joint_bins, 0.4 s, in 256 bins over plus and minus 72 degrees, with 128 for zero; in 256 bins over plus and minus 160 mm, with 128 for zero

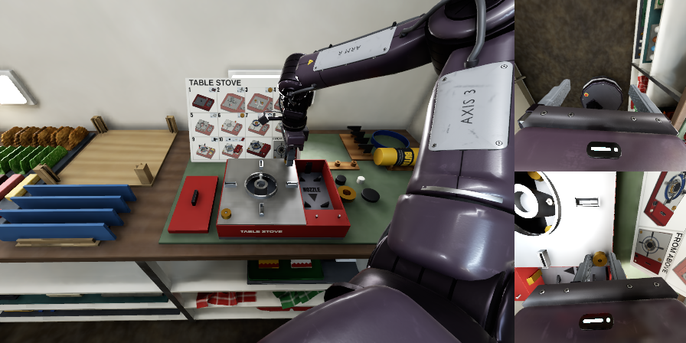R joints -32 135 9 93 -55 35 -116, 486 -440 103, 0 0 -100, 85 -53 0, 31. L joints 8 130 -13 117 -68 34 -19, 354 448 162, 0 0 -100, 71 -71 0, 110. Torso joints 622. Base. Head -36 43. Camera 121 -48 538, 59 -43 -68, -59 -81 0

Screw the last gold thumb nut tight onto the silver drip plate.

129 132 123 129 134 130 67 47 128 128 128 128 128 128 128 255 129 128 128 128 128 128
